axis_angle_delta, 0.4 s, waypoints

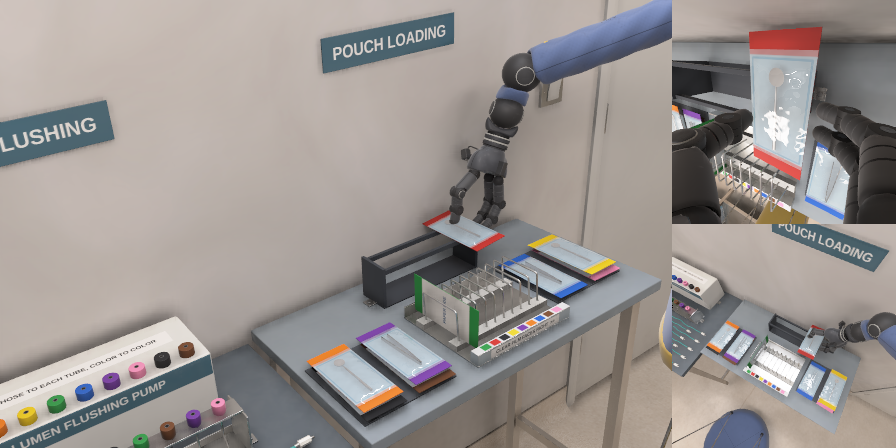R 724 -412 125, 12 41 -90, -27 -86 -43, 73, tips 0 -48 177, 15 47 178, -15 47 178. Base. Camera 21 936 859, 57 -69 -44, -79 -61 -6

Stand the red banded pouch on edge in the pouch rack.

position: -0.3 -1.3 0.1; rotation: 0.95 -0.31 0.00 14.7; gripper: 5.9; thumb: 0.0 0.7 0.0; index: 0.0 -0.8 0.0; middle: 0.0 -0.8 0.0
base: 0.0 0.0 0.0
